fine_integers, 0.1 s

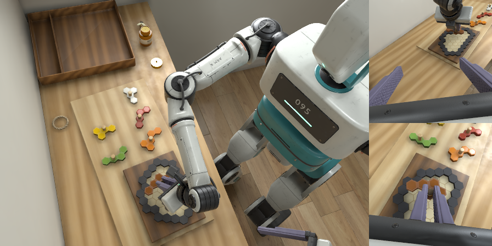R 495 -124 93, 5 -58 -82, -100 -9 1, 13. L 449 208 239, 45 -66 -60, -84 -54 -4, 128. Base. Camera 714 142 1083, -36 -35 -87, -79 60 8
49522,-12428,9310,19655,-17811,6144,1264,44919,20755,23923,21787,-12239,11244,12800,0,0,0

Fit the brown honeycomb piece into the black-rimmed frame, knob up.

49618,-12436,8294,19660,-17800,6149,0,44920,20757,23922,21786,-12239,11243,12800,-24,1,-2
